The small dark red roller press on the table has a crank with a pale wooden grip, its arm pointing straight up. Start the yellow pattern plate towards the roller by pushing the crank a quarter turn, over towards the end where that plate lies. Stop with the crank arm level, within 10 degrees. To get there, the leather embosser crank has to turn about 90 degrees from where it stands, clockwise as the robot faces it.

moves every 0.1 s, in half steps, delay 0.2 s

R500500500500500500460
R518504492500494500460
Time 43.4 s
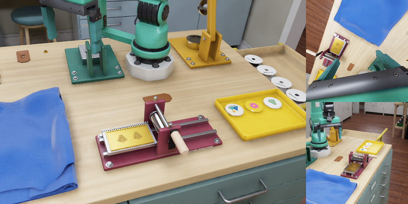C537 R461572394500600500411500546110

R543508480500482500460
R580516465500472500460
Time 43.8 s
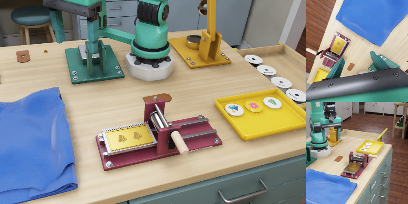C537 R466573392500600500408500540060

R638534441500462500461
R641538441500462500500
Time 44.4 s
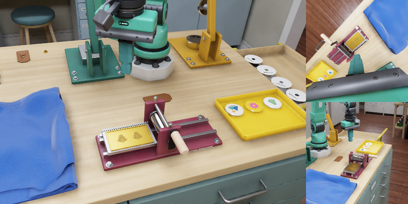C537 R497581379500600501401500511000

R637564442497462500500
R630574444497462500500
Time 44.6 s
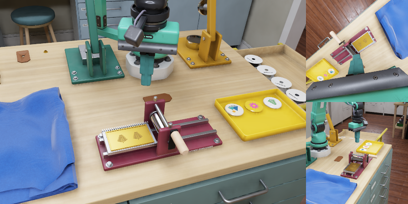C537 R507585375500600501400500501000

R623588446499462499500
R601594452500462500500
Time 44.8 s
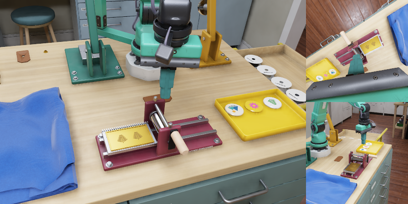C537 R515589371500600500400500493000

R572596461500462500500
R542580473500468500500
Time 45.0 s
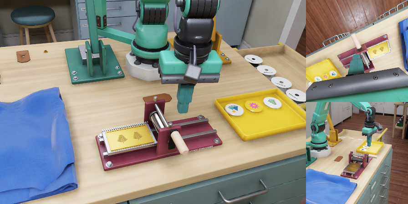C537 R526597366500600500402500481000

R521560484
R508536491
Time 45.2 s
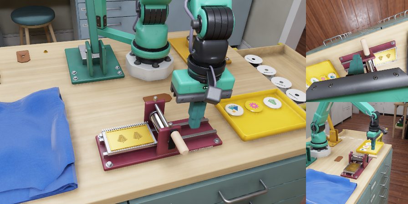C537 R531604364500600501404500472000

hold
hold
